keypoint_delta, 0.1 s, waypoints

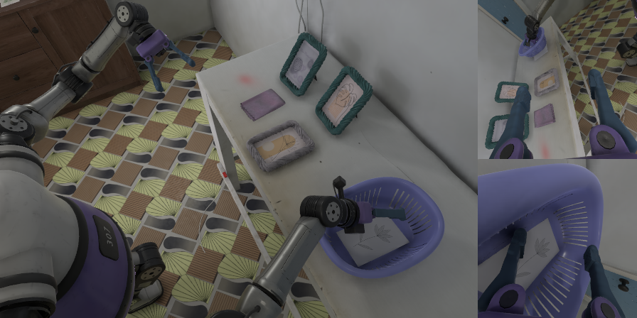R 266 806 362, 77 61 18, 64 -73 -25, 100. L -247 606 726, 53 51 -68, -85 36 -39, 100. Camera 865, -9 81 57, 99 11 0

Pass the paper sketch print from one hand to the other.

R503502492496504504503499503 L500500500
